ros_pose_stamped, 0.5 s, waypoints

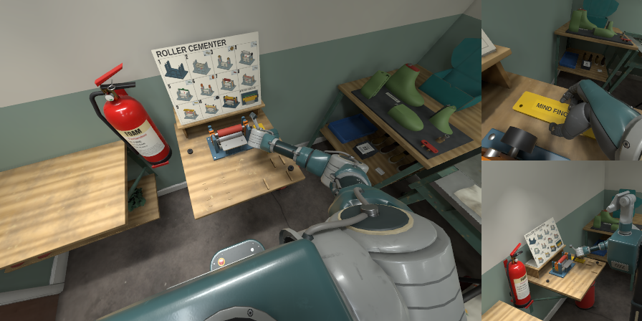R 593 -328 14, 50 -1 -87, 1 -100 2, 32, tips 17 12 124, 15 74 125, 6 44 72, -10 40 64, -21 39 57. Base. Head -19 59. Camera 115 -25 690, 48 -16 -86, -32 -95 0
pose: {position: {x: 0.5929, y: -0.3276, z: 0.0142}, orientation: {x: 0.966, y: 0.009, z: 0.259, w: 0.006}}
gripper: {position: 0.0320}
thumb: {thumb_x: 0.0170, thumb_y: 0.0120, thumb_z: 0.1242}
index: {index_x: 0.0152, index_y: 0.0741, index_z: 0.1249}
middle: {middle_x: 0.0063, middle_y: 0.0438, middle_z: 0.0719}
ring: {ring_x: -0.0097, ring_y: 0.0402, ring_z: 0.0639}
little: {little_x: -0.0209, little_y: 0.0389, little_z: 0.0573}
base: {forward: 0.0000, left: 0.0000, turn_left: 0.000}
head: {pan: -0.328, tilt: 1.033}

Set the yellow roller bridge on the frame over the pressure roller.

pose: {position: {x: 0.5929, y: -0.3295, z: 0.0915}, orientation: {x: 0.966, y: 0.013, z: 0.257, w: 0.012}}
gripper: {position: 0.0163}
thumb: {thumb_x: 0.0166, thumb_y: 0.0296, thumb_z: 0.1221}
index: {index_x: 0.0169, index_y: 0.0617, index_z: 0.1226}
middle: {middle_x: 0.0063, middle_y: 0.0439, middle_z: 0.0671}
ring: {ring_x: -0.0097, ring_y: 0.0402, ring_z: 0.0592}
little: {little_x: -0.0206, little_y: 0.0396, little_z: 0.0532}
